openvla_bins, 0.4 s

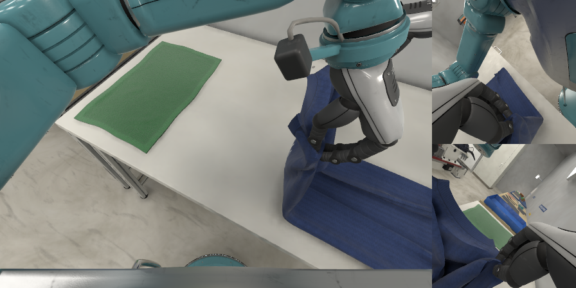R 253 -146 400, -18 44 88, -86 -50 7, 2, tips 15 40 123, 21 56 124, 4 57 125. L 151 6 296, -18 45 88, -86 -50 8, 2, tips 16 -39 123, 21 -57 124, 4 -57 124. Base. Head 0 57. Camera 1331, 0 -54 -84

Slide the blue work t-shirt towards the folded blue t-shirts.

152 136 116 130 124 130 0 128 128 128 128 128 128 128 128 128 152 136 115 130 125 130 1 128 128 128 128 128 128 128 128 128 128 128 128 128 128
